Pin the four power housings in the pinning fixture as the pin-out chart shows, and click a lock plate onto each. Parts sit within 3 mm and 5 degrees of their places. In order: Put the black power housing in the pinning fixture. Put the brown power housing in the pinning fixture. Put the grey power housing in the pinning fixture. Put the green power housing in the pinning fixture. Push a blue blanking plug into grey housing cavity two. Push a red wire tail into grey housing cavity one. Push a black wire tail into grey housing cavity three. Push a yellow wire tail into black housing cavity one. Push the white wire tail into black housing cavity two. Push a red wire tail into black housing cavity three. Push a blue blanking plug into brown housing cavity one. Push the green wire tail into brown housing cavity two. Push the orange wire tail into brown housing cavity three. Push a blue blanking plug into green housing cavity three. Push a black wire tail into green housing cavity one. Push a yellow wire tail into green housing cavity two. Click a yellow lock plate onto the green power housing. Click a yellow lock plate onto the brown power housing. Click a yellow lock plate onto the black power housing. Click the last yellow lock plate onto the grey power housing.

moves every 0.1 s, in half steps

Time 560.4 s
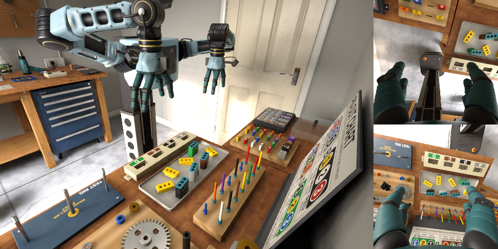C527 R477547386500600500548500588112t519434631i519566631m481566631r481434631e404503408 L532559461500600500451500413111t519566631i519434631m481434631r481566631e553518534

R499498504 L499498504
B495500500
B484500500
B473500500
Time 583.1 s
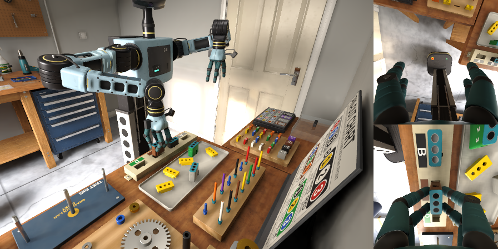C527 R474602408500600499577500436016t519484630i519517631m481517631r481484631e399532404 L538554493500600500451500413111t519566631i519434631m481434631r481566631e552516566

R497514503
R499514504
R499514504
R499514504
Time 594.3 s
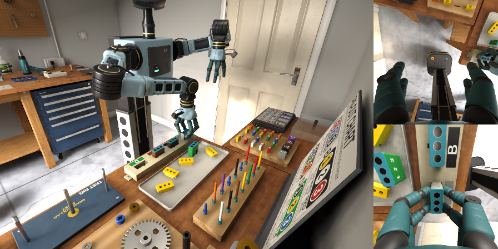C527 R502607441499600501422499562016t519486631i519518631m481517631r481484631e439538399 L538554493500600500451500413111t519566631i519434631m481434631r481566631e552516566

hold
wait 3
Rt500508497i500486494m500487495r500512495
Rt500502499i500497499m500497499r500503499
Rt500498500i500502500m500502500r500498500
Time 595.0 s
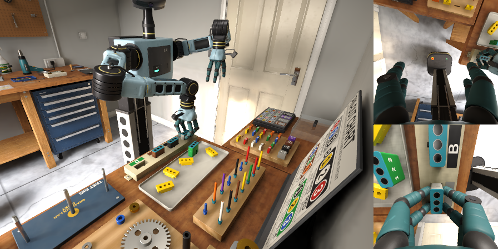C527 R502608442499600501422499562017t519485631i519518631m481518631r481484631e440539399 L538554493500600500451500413111t519566631i519434631m481434631r481566631e552516566

Rt500497500i500504500m500504500r500496500
Rt500496500i500504500m500504500r500496500
R498498502
Rt500496500i500501500m500501500r500498500
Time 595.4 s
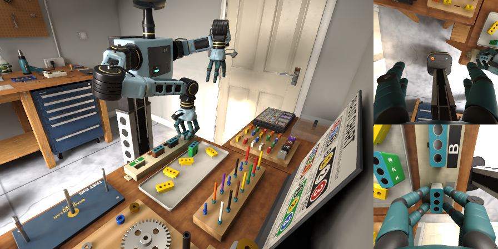C527 R502608441499600501422499562026t519481631i519523631m481522631r481480631e439539399 L538554493500600500451500413111t519566631i519434631m481434631r481566631e552516566

Ri500499500
Ri500499500r500499500
Rr500499500
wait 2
R500466500t500494500i500506500m500506500r500494500
R501436494500498500500
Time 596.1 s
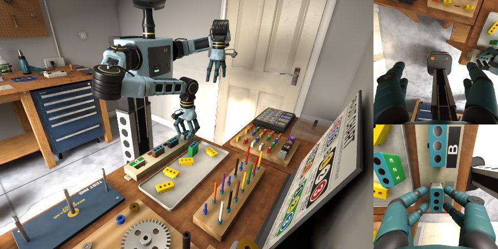C527 R502606441499600501422499562033t519475631i519524631m481524631r481476631e439539399 L538554493500600500451500413111t519566631i519434631m481434631r481566631e552516566

R511416461500494500500
R522420427500488500500e482466496
R534448393498484500500e482474496
R537480379498482500500r500499500e486482497
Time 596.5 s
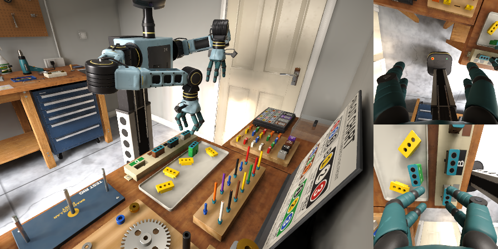C527 R505595430499600501418499557039t519472631i519528631m481528631r481473631e436534399 L538554493500600500451500413111t519566631i519434631m481434631r481566631e552516566

R531516396498484498500e494498499
R521538425e500508500
R511536459498494500500e504512501 Le500498500
R504522482
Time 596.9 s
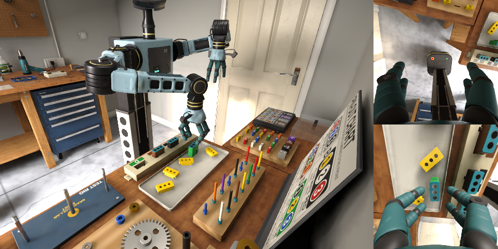C527 R509600418500600501415499553039t519472631i519528631m481528631r481472631e435534398 L538554493500600500451500413111t519566631i519434631m481434631r481566631e551516566

hold
hold
hold
hold
R499520504498500498500t500505500i500495500m500495500r500505500
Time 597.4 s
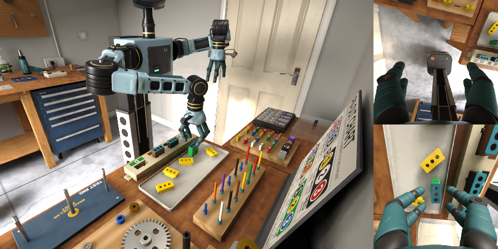C527 R509601418499600500415499552039t519472631i519528631m481528631r481472631e436534399 L538554493500600500451500413111t519566631i519434631m481434631r481566631e552516566

R501538506
R501552506t500505500i500495500
R501550504t500505500i500495500m500496500r500505500
R500534502t500505500i500495500m500496500r500505500
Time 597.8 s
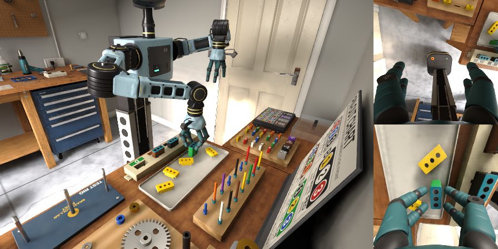C527 R509607418500600500415500552028t519478631i519523631m481523631r481477631e437537399 L538554493500600500451500413111t519566631i519434631m481434631r481566631e552516566

Rt500505500i500495500m500496500
R498506502t500505500i500495500m500496500r500505500
Rt500505500i500495500m500496500r500505500
Rt500500499i500501500m500496500
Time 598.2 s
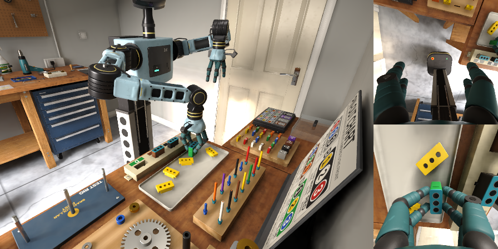C527 R509609418500600500415500552019t519483631i519518631m481519631r481482631e437537399 L538554493500600500451500413111t519566631i519434631m481434631r481566631e552516566

Rt500502500i500498500m500499500r500501500
Rt500507497i500490496m500492497r500508497
Rt500512496i500482493m500485494r500515494
Rt500514494i500479491m500481492r500519491
Rt500513495
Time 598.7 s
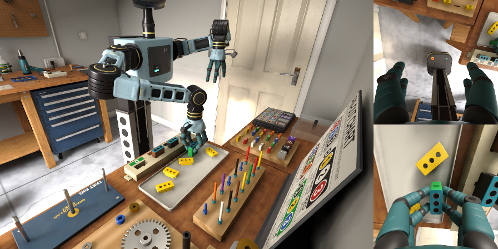C527 R509610418500600500415500552016t519485630i519517631m481517630r481484630e437538399 L538554493500600500451500413111t519566631i519434631m481434631r481566631e552516566

R499492504r500518492
R500460502r500517493
R494426499
R463402482500504500500
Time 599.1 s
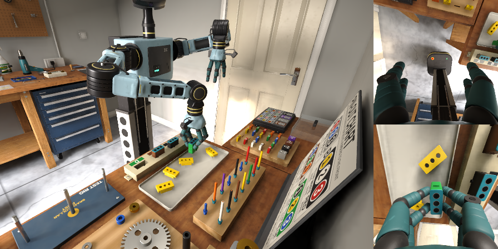C527 R509603418501600500415501552016t519485630i519517631m481517630r481484630e436536399 L538554493500600500451500413111t519566631i519434631m481434631r481566631e552516566

R424402463500506500500
R382428439500510500500
R355460425500510500500
R339486415500512502500
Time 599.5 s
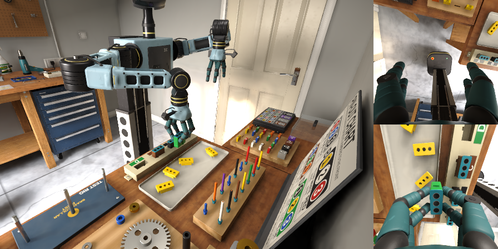C527 R492593408502600500417501556016t519485630i519517631m481517630r481484630e419532399 L538554493500600500451500413111t519566631i519434631m481434631r481566631e552516566

R333498414500512502500
R337508414502512502500
R348518421502512502500
R382538441e411498550
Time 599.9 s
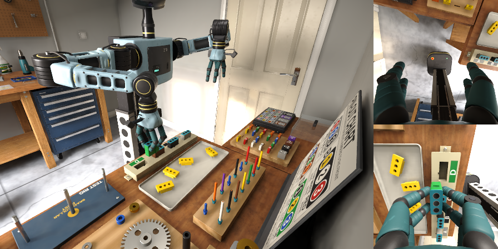C527 R468594395501600501421501561016t519485630i519517631m481517630r481484630e394531407 L538554493500600500451500413111t519566631i519434631m481434631r481566631e552516566

R420556462500506502500
R457548480
R481530492498502502500
hold
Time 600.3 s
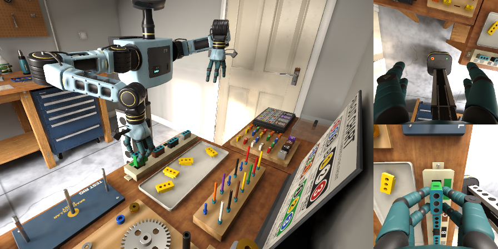C527 R460601391501600500422500563016t519485630i519517631m481517630r481484630e388531411 L538554493500600500452500413111t519566631i519434631m481434631r481566631e551516566

hold
hold
R497498503
hold
R499504504
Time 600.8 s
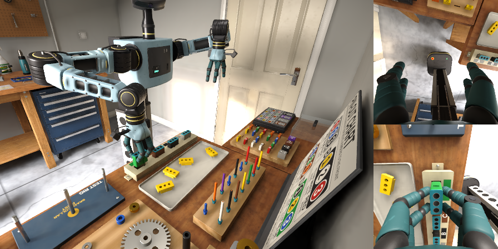C527 R460601391501600500422501563016t519485630i519517631m481517630r481484630e387531411 L538554493500600500451500413111t519566631i519434631m481434631r481566631e551516566

R501508504502502502500
R501512506
R499514504
R499514504
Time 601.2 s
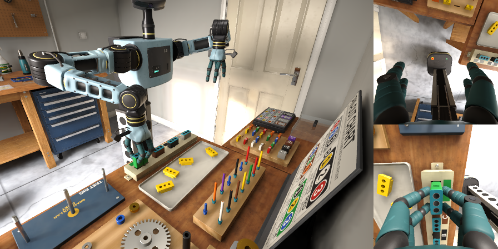C527 R460603391500600501423499564016t519485630i519517631m481517630r481484630e388531410 L538554493500600500451500413111t519566631i519434631m481434631r481566631e551516566

R499514504
R499512504
R499514504
R500514502
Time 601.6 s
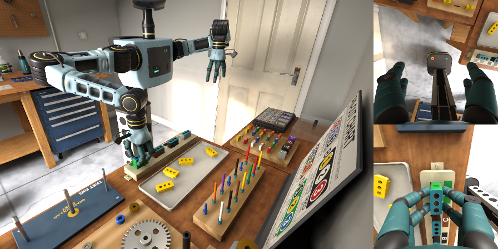C527 R460606391499600501423499564016t519485630i519517631m481517630r481484630e389531410 L538554493500600500451500413111t519566631i519434631m481434631r481566631e551516566

R500514502
R498514502
hold
hold
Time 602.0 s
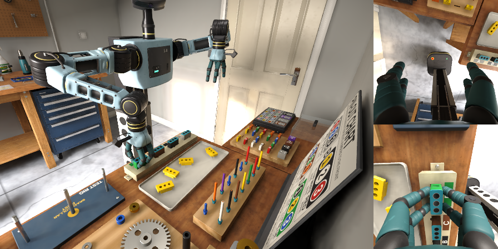C527 R460608391499600501423499564016t519485630i519517631m481517630r481484630e389531410 L538554493500600500451500413111t519566631i519434631m481434631r481566631e551516566

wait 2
R499500504t500510497i500482493m500484494r500515494
Rt500504499i500493498m500493498r500506498
Rt500499500i500501500m500501500r500499500
Rt500498500i500503500m500503500r500497500
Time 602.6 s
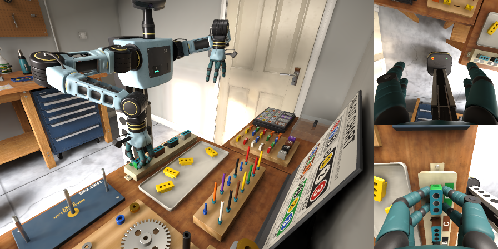C527 R460609391500600501423499564018t519484631i519518631m481518631r481483631e389531410 L538554493500600500451500413111t519566631i519434631m481434631r481566631e551516566

Rt500497500i500504500m500504500r500497500
hold
Ri500501500m500501500
Rt500498500i500501500r500498500
Rt500498500
R500498502t500498500m500501500r500498500
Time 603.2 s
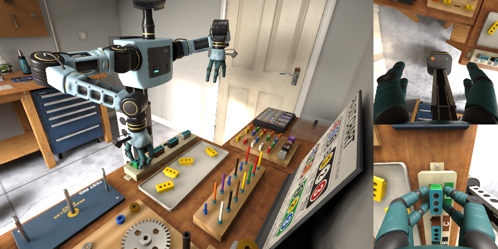C527 R460609392500600501423499564026t519479631i519522631m481521631r481479631e389531410 L538554493500600500451500413111t519566631i519434631m481434631r481566631e551516566

hold
hold
R500464502t500498500i500501500m500501500r500498500
R508430502500504498500
R544408497503520497500i500501500m500501500
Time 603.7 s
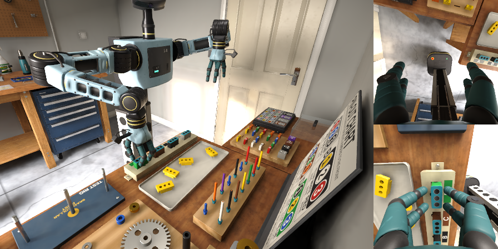C527 R461603391500600501424500564029t519477631i519522631m481522631r481477631e389531410 L538554493500600501451500413111t519566631i519434631m481434631r481566631e551516566

R585410496506540493500
R625428491511558488500
R652448489512570484500e610504447
R665460488512576482500e618498450
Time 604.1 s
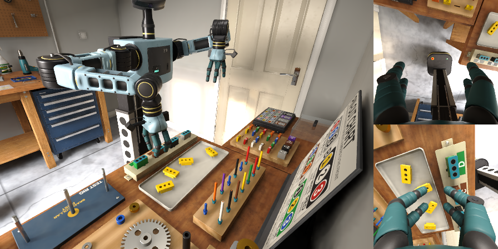C527 R480592389507600505446499584030t519477631i519523631m481523631r481477631e399532404 L538554493500600501451500413111t519566631i519434631m481434631r481566631e551516566

R669466488509580479500e621494461 Le500494500
R668468490507582479500e622494470
R669468488503582476500e621494480
R671468489501584476500
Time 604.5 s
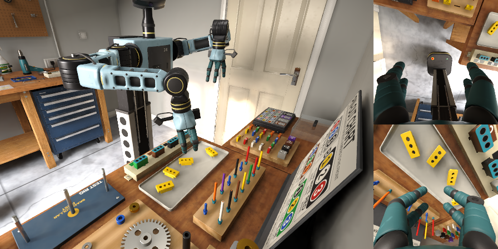C527 R506587387519598504487499599030t519477631i519523631m481523631r481477631e418531399 L538554493500600500451500413111t519566631i519434631m481434631r481566631e552515566

R671470489497584475500
R672470489495586474500
R670470491493586476500
R666472492491584475500
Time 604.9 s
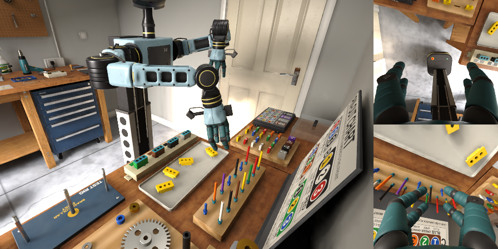C527 R534583385529595491532499595030t519477631i519523631m481523631r481477631e438530399 L538554493500600501451500413111t519566631i519434631m481434631r481566631e551515566

R655482496488578479500
R619508498489560483500
R580534499490542488500
R539536499
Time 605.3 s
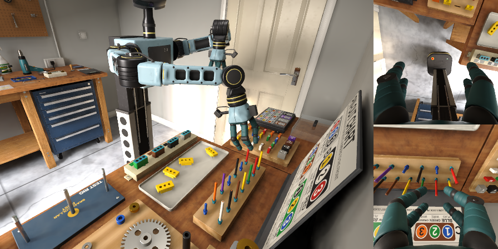C527 R552584384531592477560500580030t519477631i519523631m481523631r481477631e458530405 L539554493500600500451500413111t519566631i519434631m481434631r481566631e551515566

R515526499
hold
hold
R500500502
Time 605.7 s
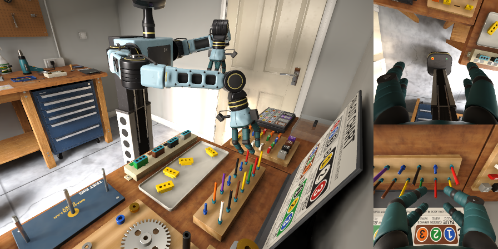C527 R553586383532592475562500578030t519477631i519523631m481523631r481477631e460532406 L538554493500600500451500413111t519566631i519434631m481434631r481566631e551515566

hold
R500502502
R498516502
R498536502498500500500
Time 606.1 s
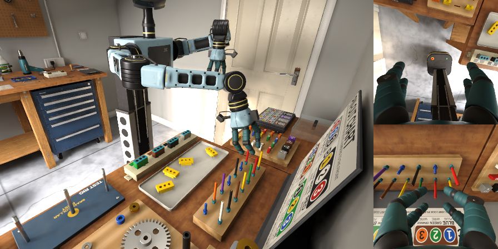C527 R554588383532591475562500578030t519477631i519523631m481523631r481477631e460532406 L538554493500600500451500413111t519566631i519434631m481434631r481566631e551515566

R498564502
R498584502e515528507
R500584502
R498572502
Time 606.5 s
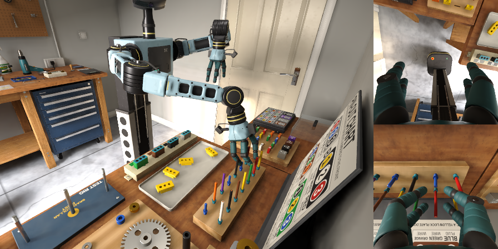C527 R554600383532591474562500578030t519477631i519523631m481523631r481477631e461536407 L538554493500600500451500413111t519566631i519434631m481434631r481566631e551516566

R498544502
R497522503
hold
hold
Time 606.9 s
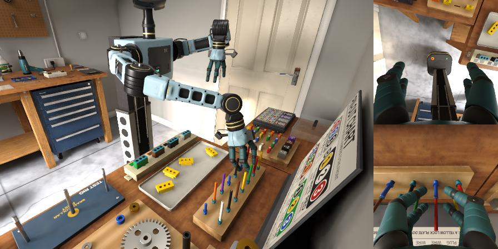C527 R554604383532591474562500578030t519477631i519523631m481523631r481477631e461538407 L538554493500600500451500413111t519566631i519434631m481434631r481566631e551516566

hold
Rt500508500i500492500m500492500r500508500
Rt500515500i500485500m500478494r500522494
Rt500514500m500475490r500525490
Rm500476488r500524488
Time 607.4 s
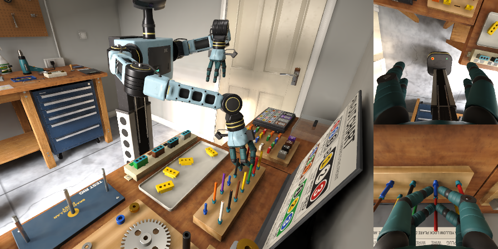C527 R554604383532591474562500578005t519490631i519511632m481506626r481494626e461538407 L538554493500600500451500413111t519566631i519434631m481434631r481566631e551516566

Rm500482488r500519488
Rt500503500i500495499m500483488r500518488
Rt500505499i500493498m500483488
Rt500506498i500491497m500483487r500518487
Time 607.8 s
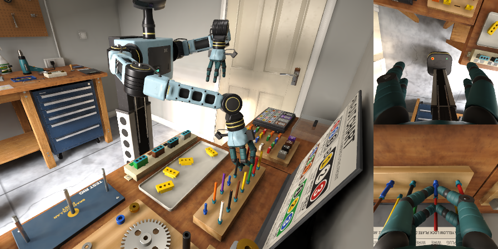C527 R554604383532591474562500578003t519491632i519510632m481505625r481495625e461538407 L538554493500600500451500413111t519566631i519434631m481434631r481566631e551516566

Rt500507497i500490496
Rt500507496i500488494m500482487
Rt500508496i500487494m500482487r500517487
hold
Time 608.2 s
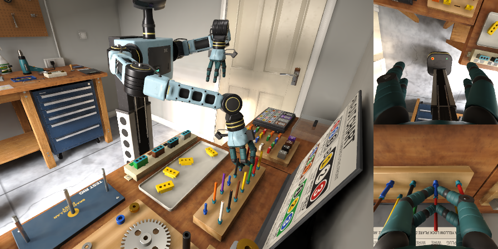C527 R554604383532591474562500578001t519492631i519509632m481505625r481495625e461538407 L538554493500600500451500413111t519566631i519434631m481434631r481566631e551516566

hold
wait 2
R498488502
R498476502
R498462502
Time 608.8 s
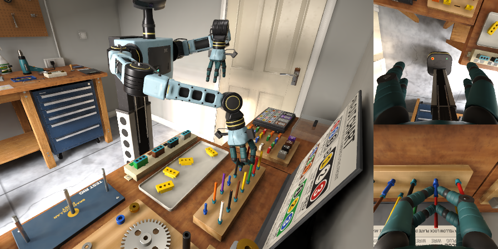C527 R554602383532591474562500578001t519492631i519509632m481505624r481495624e461538407 L538554493500600500451500413111t519566631i519434631m481434631r481566631e551516566

R499450504
R497440503
R497434503
R490432510
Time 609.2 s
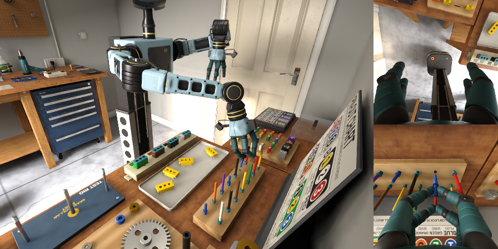C527 R553594383532591474562500578001t519492631i519509632m481505624r481495624e460534406 L538554493500600500451500413111t519566631i519434631m481434631r481566631e551516566

R481434522
R456448552500494500500
R433464579500486500500
R416482600500460500500
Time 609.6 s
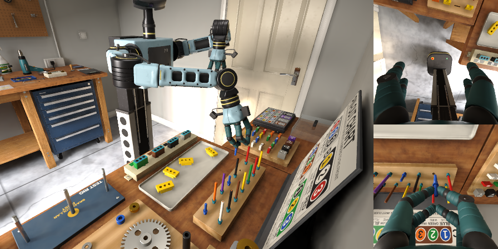C527 R547586391533591475559500581001t519492631i519509632m481505624r481495624e454531403 L538554493500600500451500413111t519566631i519434631m481434631r481566631e551516566

R412490608500434500500
R417496604502414502500
R422500600502404502500e416502481
R427502596502400502500e427500488
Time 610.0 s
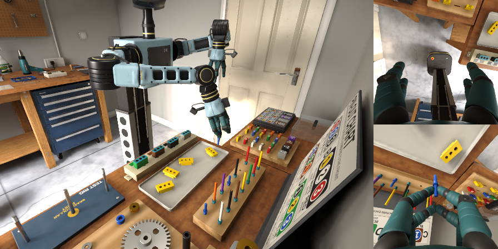C527 R535585407540591491520501598001t519492631i519509632m481505624r481495624e439531399 L538554493500600500451500413111t519566631i519434631m481434631r481566631e551516566

R430502595502398500500e434500491
R428500593502396500500
R426500592502396500500
R426500592502396500500
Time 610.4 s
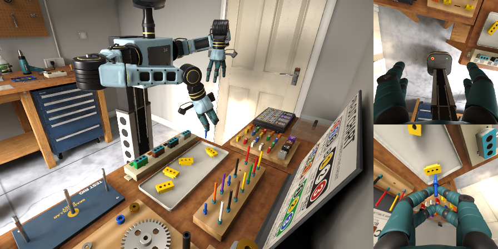C527 R524585422539591513466501594001t519492631i519509632m481505624r481495624e428531398 L538554493500600500451500413111t519566631i519434631m481434631r481566631e551515566

R424500592502400500500
R415502598502412500500
R408506602502428500500
R416516594502452500500
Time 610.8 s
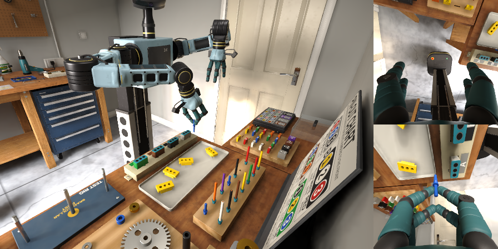C527 R511586437529591529428501569001t519492631i519509632m481505624r481495624e422532398 L538554493500600500451500413111t519566631i519434631m481434631r481566631e551515566

R430524575
R457522548
R475514527
hold
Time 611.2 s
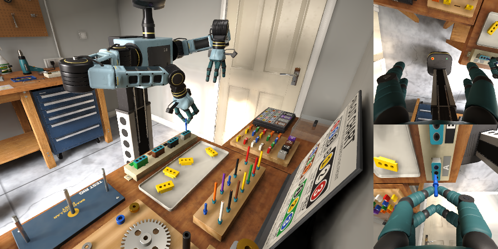C527 R504589444527591532423500564001t519492631i519509632m481505624r481495624e418533399 L538554493500600500451500413111t519566631i519434631m481434631r481566631e551515566

hold
hold
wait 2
R502506502499500504500
R503512503499500506500
